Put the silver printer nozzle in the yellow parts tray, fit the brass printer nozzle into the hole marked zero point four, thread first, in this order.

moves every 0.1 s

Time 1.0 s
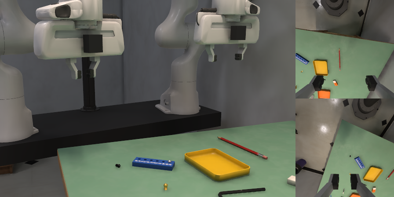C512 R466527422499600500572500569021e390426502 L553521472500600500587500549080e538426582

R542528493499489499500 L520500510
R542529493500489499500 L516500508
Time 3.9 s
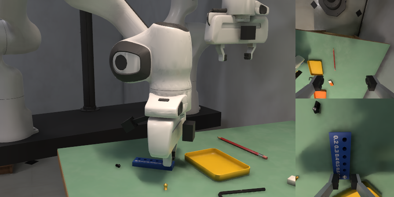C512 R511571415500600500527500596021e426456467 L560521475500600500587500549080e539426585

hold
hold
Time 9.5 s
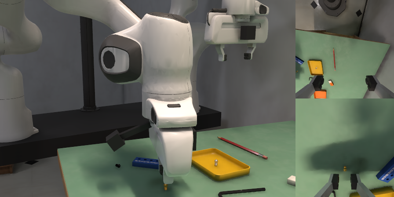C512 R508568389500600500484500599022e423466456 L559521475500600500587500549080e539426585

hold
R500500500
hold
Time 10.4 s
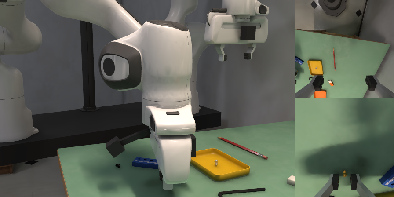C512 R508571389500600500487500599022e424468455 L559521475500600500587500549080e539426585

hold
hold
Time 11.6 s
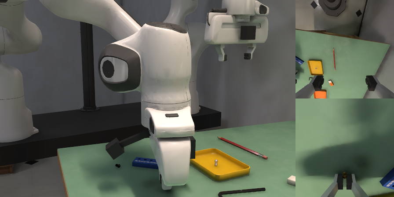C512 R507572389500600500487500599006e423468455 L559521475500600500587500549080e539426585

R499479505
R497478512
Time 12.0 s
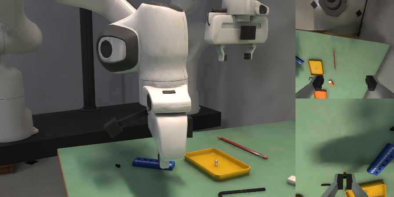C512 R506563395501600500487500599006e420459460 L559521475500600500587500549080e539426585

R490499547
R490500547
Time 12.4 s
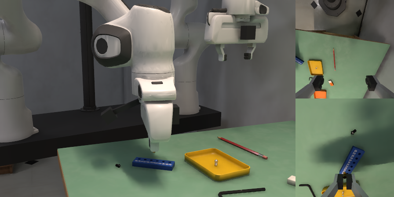C512 R502563414501600499487501599006e417449468 L559521475500600500587500549080e539426585

R497513515
R499512506
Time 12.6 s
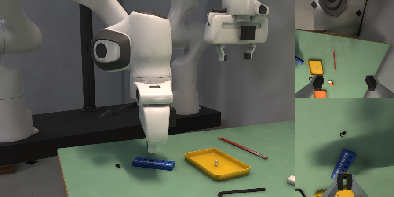C512 R501566418500600500487500599006e417448468 L559521475500600500587500549080e539426585

R500509501
hold
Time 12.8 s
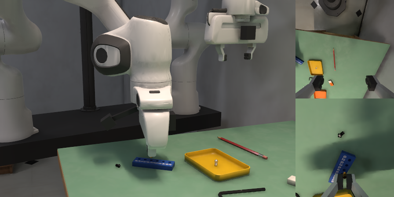C512 R501568418500600500487500599006e418449468 L559521475500600500587500549080e539426585

R500500499
hold
hold
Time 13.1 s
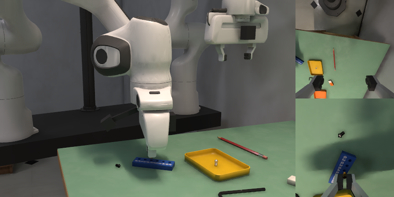C512 R501568418500600500487500599006e418450468 L559521475500600500587500549080e539426585

R500501500500503500500
R500503499500507500500
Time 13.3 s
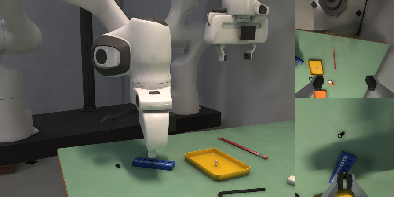C512 R501568418500600500489500599006e418450468 L559521475500600500587500549080e539426585

R500504499500512500500
R500503500500516500500
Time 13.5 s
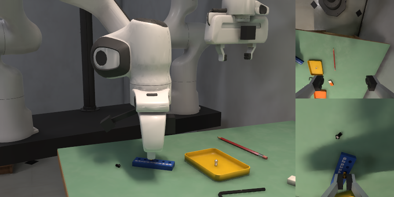C512 R501569418500600500498500600006e419450468 L559521475500600500587500549080e539426585

R500502501500518500500
R500502501500518501500
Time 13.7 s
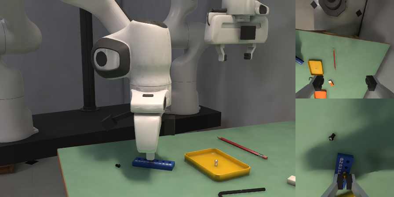C512 R501569418500600500508500600006e419450469 L559521475500600500587500549080e539426585

R500502500500518500500
R500502500499517500500
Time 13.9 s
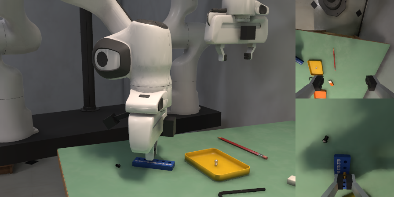C512 R501570418500600500526500596006e420450469 L559521475500600500587500549080e539426585

R500501500500510500500
R501500501500503500500
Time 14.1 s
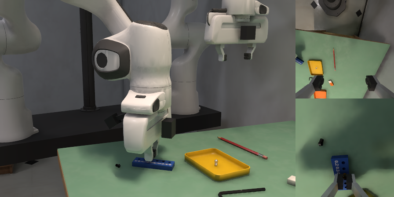C512 R501570418500600500535500594006e421450470 L559521475500600500587500549080e539426585

hold
R500500500
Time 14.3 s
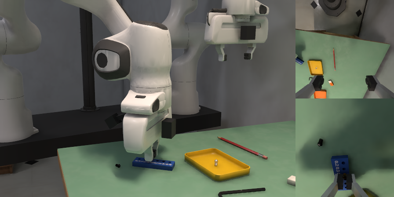C512 R501570418500600500535500594006e421450470 L559521475500600500587500549080e539426585

hold
R500501500
R500502500
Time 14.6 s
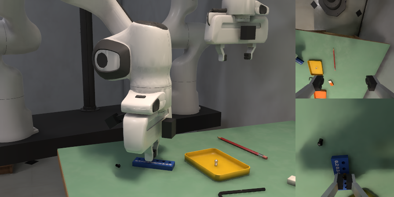C512 R501570418500600500535500594006e421450470 L559521475500600500587500549080e539426585

R500503500
R500503500
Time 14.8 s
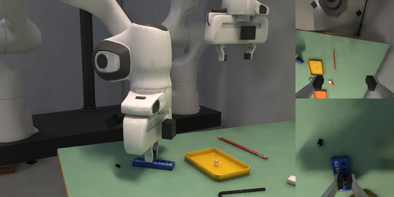C512 R501571418500600500535500594006e421450470 L559521475500600500587500549080e539426585

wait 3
R500500500500500500516
hold
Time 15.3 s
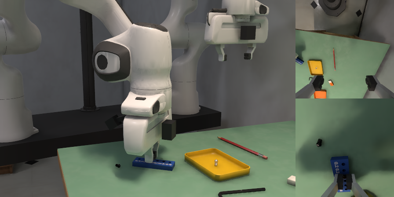C512 R501571418500600500535500594006e421451470 L559521475500600500587500549080e539426585

hold
hold
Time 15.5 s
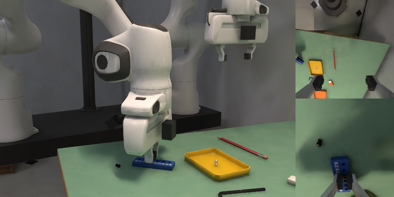C512 R501571418500600500535500594007e421451470 L559521475500600500587500549080e539426585

hold
hold
R500499500
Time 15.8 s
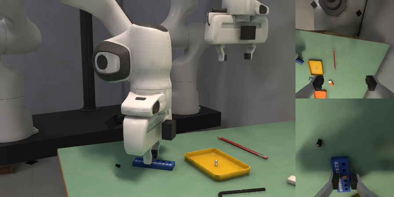C512 R501571418500600500535500594022e421451470 L559521475500600500587500549080e539426585

R500494500
R500487500500500500540
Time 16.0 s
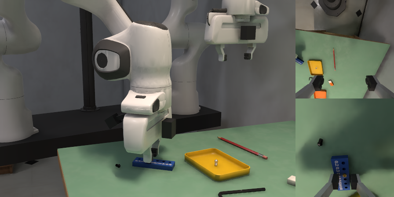C512 R501570418500600500535500594022e421450470 L559521475500600500587500549080e539426585

R500477500500500500540
R500468499500500500540
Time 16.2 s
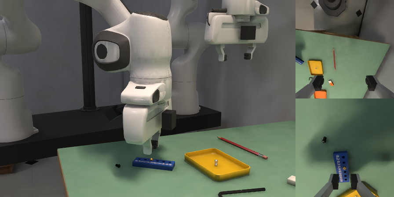C512 R501564418500600500535500594022e419448471 L559521475500600500587500549080e539426585

R500462499500500500540
R500463500500500501540
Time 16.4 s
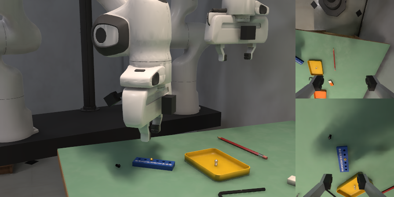C512 R501557418501600500535500594047e417444474 L559521475500600500587500549080e539426585

R500472501500500501533
R500483500
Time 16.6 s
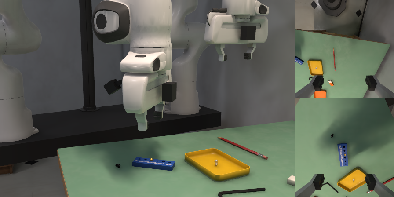C512 R501550418500600499535501594080e415442476 L559521475500600500587500549080e539426585

R500493500501500500500
hold
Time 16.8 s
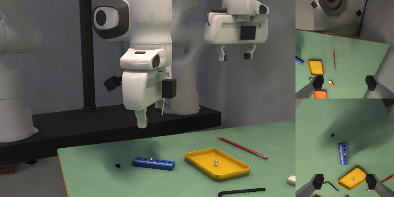C512 R501549418500600500535500594080e414441477 L559521475500600500587500549080e539426585

R500500500
hold
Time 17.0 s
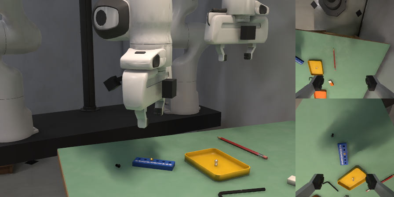C512 R501549418500600500535500594080e414441477 L559521475500600500587500549080e539426585

hold
hold
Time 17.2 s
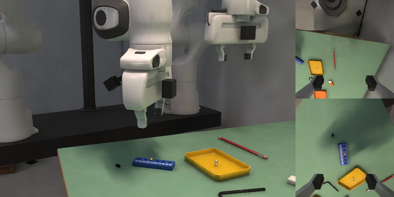C512 R501549418500600500535500594080e414441477 L559521475500600500587500549080e539426585

hold
hold
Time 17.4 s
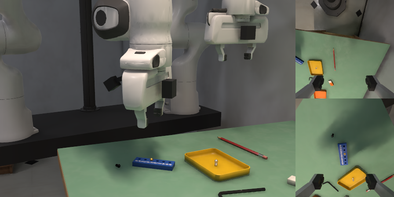C512 R501549418500600500535500594080e414441477 L559521475500600500587500549080e539426585

hold
hold
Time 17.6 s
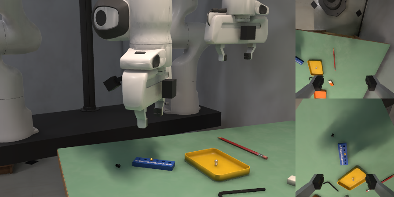C512 R501549418500600500535500594080e414441477 L559521475500600500587500549080e539426585

done
